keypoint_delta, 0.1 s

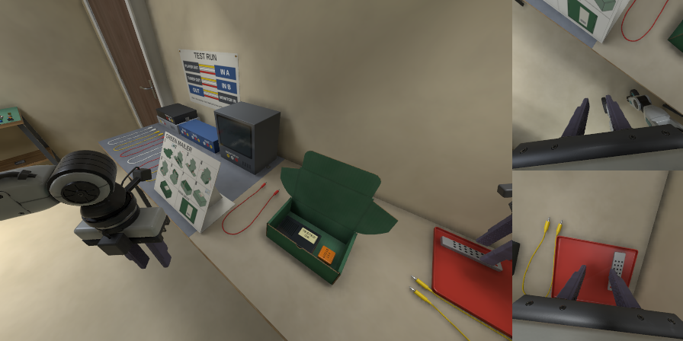R 640 467 233, 1 100 1, 62 -2 78, 56. L -237 415 181, 0 100 0, 100 0 5, 40. Base. Camera 576, 0 62 78, 100 0 0

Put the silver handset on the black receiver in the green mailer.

R545512515503502503503499503 L500500500 B500500500
